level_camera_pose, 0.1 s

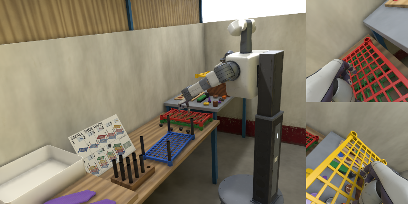R 572 497 2210, 0 100 0, -68 0 73, 34, tips 16 11 124, 15 75 125, 6 45 63, -10 43 56, -22 42 51. L 208 743 2013, 0 100 0, 82 0 -57, 52, tips 15 -1 125, 15 -93 126, 6 -44 74, -10 -40 66, -21 -39 60. Base. Camera 848, -3 30 95, 100 10 0
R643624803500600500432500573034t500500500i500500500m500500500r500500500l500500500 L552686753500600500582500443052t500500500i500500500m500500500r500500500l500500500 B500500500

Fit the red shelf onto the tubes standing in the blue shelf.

R643624803500600499432500573019t501518498i501485498l501499500 L552691754500600500582500442052
